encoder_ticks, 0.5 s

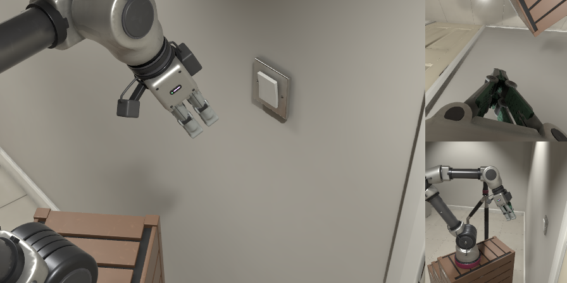R joints -57 -38 128 -10 64 28, 490 74 1245, 37 29 -88, -53 84 5, 0. Camera 598 -774 1897, -8 77 -63, 100 10 -1
1400,1615,3502,1932,2775,2362,0

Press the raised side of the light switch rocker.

1356,1721,3562,1863,2506,2359,0
